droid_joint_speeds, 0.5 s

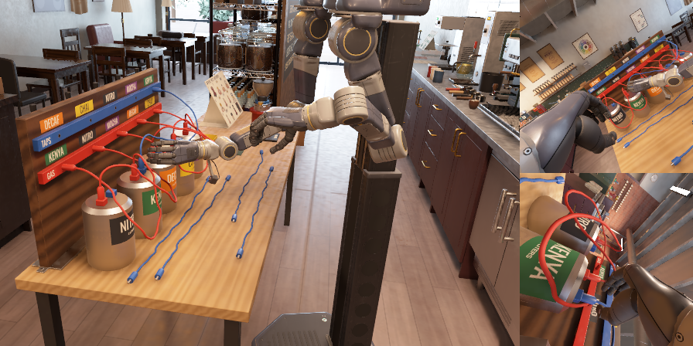R joints -13 6 -8 63 -1 24 -76, 593 -47 247, 96 -25 -9, 26 94 20, 27, tips 15 26 124, 21 67 125, 4 67 125, -12 68 121, -28 70 109. L joints -5 -25 67 129 90 -93 -57, 287 269 397, 37 -31 -88, -78 41 -47, 27, tips 15 -26 124, 21 -67 125, 4 -68 125, -13 -68 121, -27 -70 109. Torso joints 825. Base. Camera 447 1282 734, -13 -92 -37, -99 13 4

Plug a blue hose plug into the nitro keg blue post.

[-0.21, -0.25, 0.16, 0.80, 0.16, -0.84, -0.02, 0.72, 0.000, 0.000, 0.000, 0.000, 0.000, 0.000, 0.000, 0.000, 0.000, 0.000, 0.000, 0.000, 0.000, 0.000, 0.000, -0.01, 0.01, 0.00, 0.00, -0.01, 0.00, 0.00, 0.72, 0.000, 0.000, 0.000, 0.000, 0.000, 0.000, 0.000, 0.000, 0.000, 0.000, 0.000, 0.000, 0.000, 0.000, 0.000, 0.000, 0.000, 0.000, 0.000]
